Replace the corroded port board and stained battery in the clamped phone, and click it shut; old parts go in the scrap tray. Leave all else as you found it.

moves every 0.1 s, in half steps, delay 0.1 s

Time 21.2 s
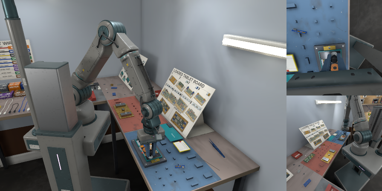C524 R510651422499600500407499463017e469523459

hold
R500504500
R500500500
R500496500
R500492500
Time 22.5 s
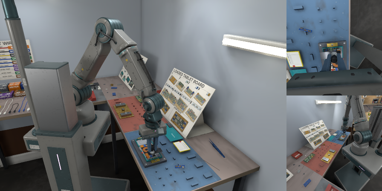C524 R512645424499600500407499463017e466521461

hold
hold
R529498502
R559498503
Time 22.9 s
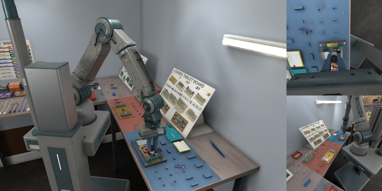C524 R512645424500600500407500463017e466521461

R586498505
R601498504
R607500504
R609504505
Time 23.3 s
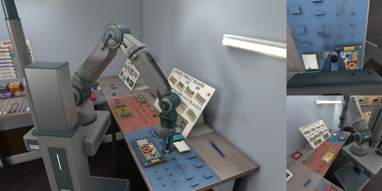C524 R534645425500600500407500463017e477529461

R606514504500500500500
R597526505
R567540504e549556501
R533544502
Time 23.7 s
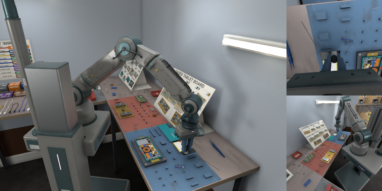C524 R552649426499600501407499463017e487539461

R511532500
R503516499497500501500
R500506500494500511500
R502504501492500521500
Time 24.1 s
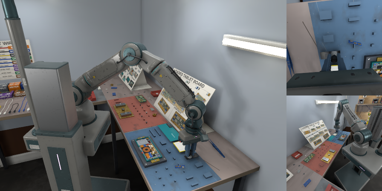C524 R555654426498600499407498463017e492545461

R502506501490500526500
R502508501490500526500
R499512502494500517500
R500514500
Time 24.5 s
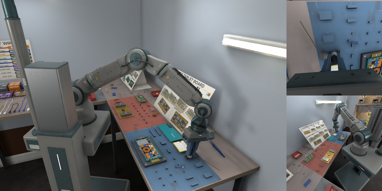C524 R556654427481598492409480464017e498553466

hold
hold
R497504501499500502500
R497496503500500500500
